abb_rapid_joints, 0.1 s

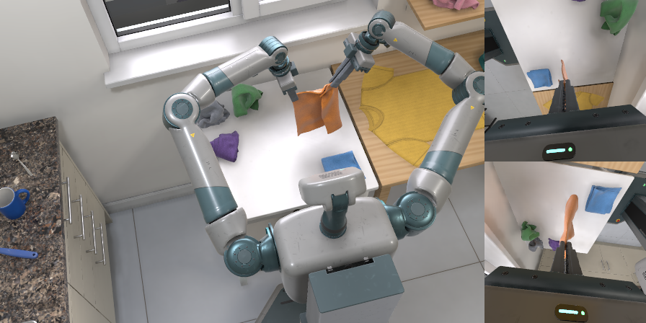R joints 103 49 -82 93 -59 84 139, 616 -196 1106, 0 52 -86, -100 0 1, 5. L joints 116 15 -100 87 119 -74 -20, 613 -54 1085, 3 -26 -97, 100 4 2, 3. Torso joints 637. Base. Camera -485 254 2536, 52 -5 -85, -22 -97 -8
T_ROB_R: MoveAbsJ [103.2,48.5,-81.9,93.3,-59.2,83.9,139.3], vmax, fine, tool0;
T_ROB_R: g_MoveTo 4.8;
T_ROB_L: MoveAbsJ [116.1,15.0,-100.3,86.7,118.9,-73.9,-19.5], vmax, fine, tool0;
T_ROB_L: g_MoveTo 3.1;
Set_torso [636.5];
Set_base [0.0,0.0,0.0];

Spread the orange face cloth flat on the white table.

T_ROB_R: MoveAbsJ [102.6,49.7,-81.5,93.9,-58.6,83.5,138.7], vmax, fine, tool0;
T_ROB_R: g_MoveTo 4.9;
T_ROB_L: MoveAbsJ [116.5,12.9,-100.2,83.8,120.1,-77.9,-22.0], vmax, fine, tool0;
T_ROB_L: g_MoveTo 3.5;
